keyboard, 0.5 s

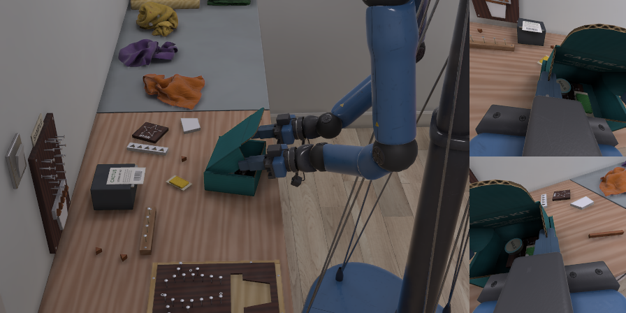R 48 1073 1636, -95 24 21, 22 1 97, 2. L 14 1073 1478, -95 24 19, 20 -1 98, 2. Base. Camera 1173, -1 58 82, 100 1 0

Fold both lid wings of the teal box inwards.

L> a1 z38
